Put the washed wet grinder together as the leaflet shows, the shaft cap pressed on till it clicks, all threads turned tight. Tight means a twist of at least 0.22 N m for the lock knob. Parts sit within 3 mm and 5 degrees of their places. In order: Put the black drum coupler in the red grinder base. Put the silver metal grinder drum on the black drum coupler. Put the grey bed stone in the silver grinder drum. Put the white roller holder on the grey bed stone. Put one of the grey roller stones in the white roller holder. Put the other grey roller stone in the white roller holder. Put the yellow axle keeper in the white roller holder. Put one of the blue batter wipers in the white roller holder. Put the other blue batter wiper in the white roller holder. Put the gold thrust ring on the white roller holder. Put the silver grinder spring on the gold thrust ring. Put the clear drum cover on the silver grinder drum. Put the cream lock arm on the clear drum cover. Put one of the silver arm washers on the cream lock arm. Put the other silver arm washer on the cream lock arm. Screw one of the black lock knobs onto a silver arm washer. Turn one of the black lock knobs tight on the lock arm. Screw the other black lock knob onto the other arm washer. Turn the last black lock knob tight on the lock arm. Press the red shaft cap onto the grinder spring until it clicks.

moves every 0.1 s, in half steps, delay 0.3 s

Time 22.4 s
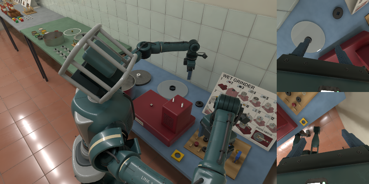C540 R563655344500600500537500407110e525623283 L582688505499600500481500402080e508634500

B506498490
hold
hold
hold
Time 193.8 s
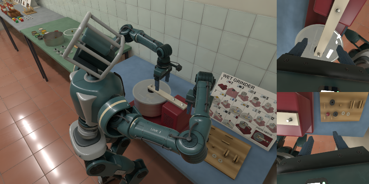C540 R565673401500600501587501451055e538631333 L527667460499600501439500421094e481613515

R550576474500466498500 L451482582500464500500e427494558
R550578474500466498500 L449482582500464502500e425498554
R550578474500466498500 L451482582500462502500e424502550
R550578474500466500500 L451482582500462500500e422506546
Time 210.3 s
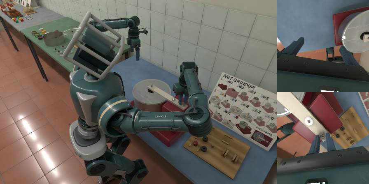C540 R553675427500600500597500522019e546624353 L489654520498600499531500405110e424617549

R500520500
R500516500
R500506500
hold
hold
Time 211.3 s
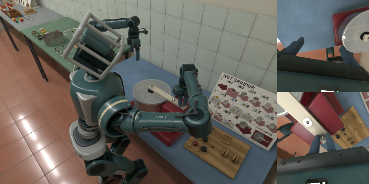C540 R553678427500600500597500523024e547625352 L489654520498600499531500405110e424617549

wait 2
R500490500
R502476500500500500513
R517460493500494500500
R535456485500486500500
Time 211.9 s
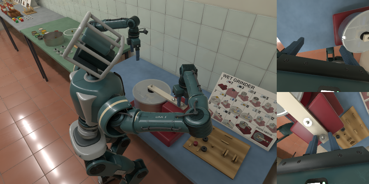C540 R553678427500600500597500523032e547625352 L489654520498600499531500405110e424617549

R560472475500476500500e495498490
R577500466500470500500e497510486
R573540468500470500500e503526486
R560574475500476500500e507536489
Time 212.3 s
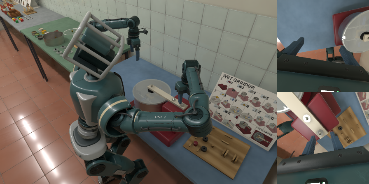C540 R557670426500600500596500528045e546624352 L489654521498600499531500405110e424617549

R550592478500480500500e507538491
R546596480500482500500
R544596481500482498500
R544596481500482498500
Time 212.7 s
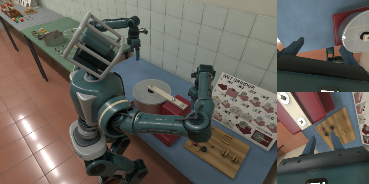C540 R572677420500600501589500547045e547628349 L489654520498600499531500405110e424617549

R544598481500482498500
R542596481500484498500e509532511
R539590483500484500500
R535582487500486500500
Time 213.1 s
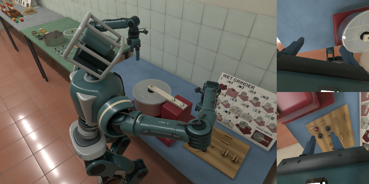C540 R582698416500600500581500558045e548637349 L489654520498600499531500405110e424617549

R521564492500492498500
R506542496
R500520500
hold
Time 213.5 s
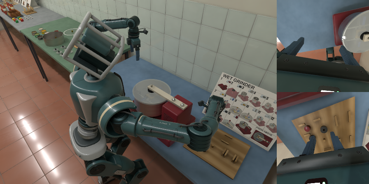C540 R591719412500600500573500568045e550646352 L489654520498600499531500405110e424617549

hold
hold
R500520500
R500542500
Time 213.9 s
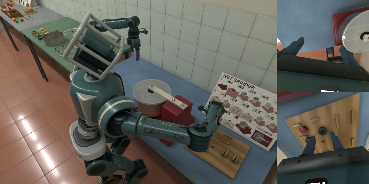C540 R591723412500600500573500568045e551647352 L489654520498600499531500405110e424617549

R500550498
R498546500
R498534500500500500500e505508512
R500522500
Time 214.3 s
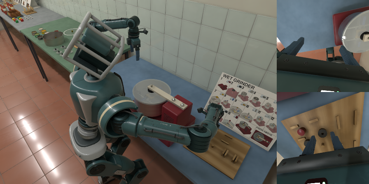C540 R591729412500600500573500568045e551649353 L489654520498600499531500405110e424617549

R502508500
hold
hold
R500500500500500500460
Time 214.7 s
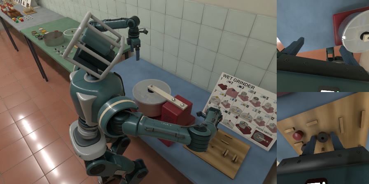C540 R591736411500600500573500568045e551652355 L489654521498600499531500405110e424617549

R500500500500500500460
R500500500500500500460
hold
hold
hold
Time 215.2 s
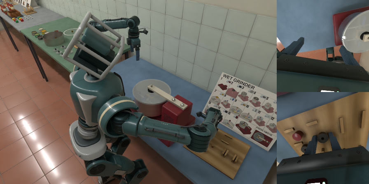C540 R591736411500600500573500568032e551652355 L489654520498600499531500405110e424617549

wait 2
R500466500
R500430500
R498404500
R496396502
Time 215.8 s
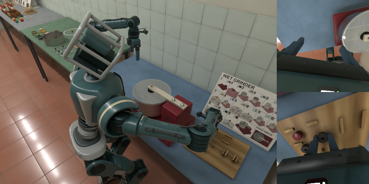C540 R591736412500600500573500568029e551652355 L489654520498600499531500405110e424617549

R487394509500496500500e495456492
R475396514500492502500e494454496
R462398521498488502500
R456400525500486500500
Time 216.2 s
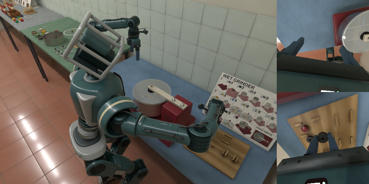C540 R591717412501600500573499568029e550645351 L489654520498600499531500405110e424617549

R452402528500484500500
R452402528500484502500
R449402530500484502500e495456514
R445408532500482500500
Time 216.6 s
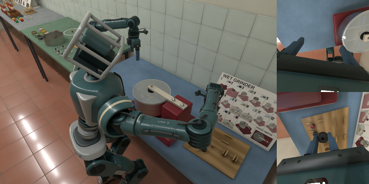C540 R584695416501600500567500574029e548636349 L489654521498600499531500405110e424617549

R433422537500478500500
R422436544500476502500
R414450549498474502500
R409458553500472500500e499464540
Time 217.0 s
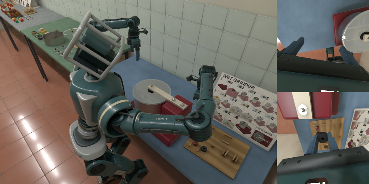C540 R572674422501600500558499582029e547628351 L489654520498600499531500405110e424617549

R412466551500472500500e497464542
R422474544500474502500e499472540
R454500526500484502500
R485522509
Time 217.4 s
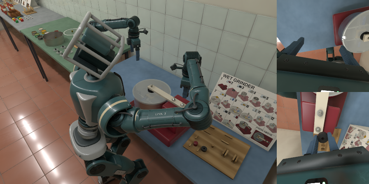C540 R554663432501600500541500591029e547621358 L489654521498600499531500405110e424617549

R500522500
R502508500
hold
hold
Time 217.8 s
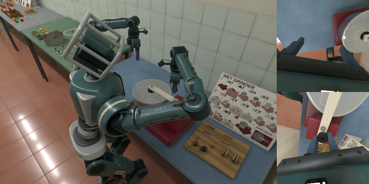C540 R543662438500600499529501596029e547618364 L489654521498600499531500405110e424617549

R500520500
R502540500
R502548500
R502540500
